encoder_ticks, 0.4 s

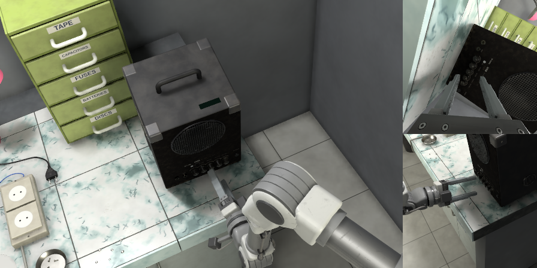R joints -26 73 1 101 30 -76 64, 639 183 67, 99 -5 -16, 16 37 92, 48. Torso joints 310. Camera -41 369 1192, 59 -14 -79, -39 -91 -12
1749,2875,2059,3194,2392,1187,2775,48,310

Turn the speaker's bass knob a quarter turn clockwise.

1751,2896,2055,3161,2389,1188,2773,41,310
